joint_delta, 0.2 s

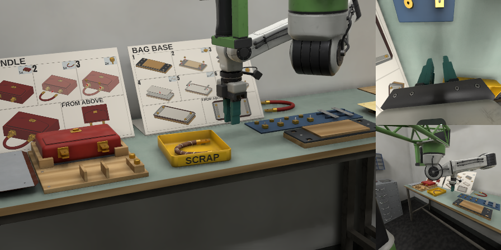R joints 60 101 -104 138 87 -72 -12, 715 -19 39, 0 0 -100, -100 3 0, 25. Torso joints 293. Base. Camera -758 1048 563, 82 -50 -28, -53 -85 -4

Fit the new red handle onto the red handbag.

R582505500490507505596500 T501 B500500500
